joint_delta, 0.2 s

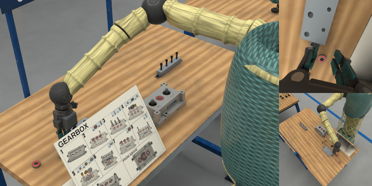R joints 95 4 60 79 103 63 -12, 770 163 63, -1 0 -100, -99 14 1, 48. Torso joints 810. Base. Camera -147 1079 1242, 43 -68 -60, -85 -52 -2

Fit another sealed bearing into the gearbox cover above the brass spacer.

R488469505460502504496500 B500500500
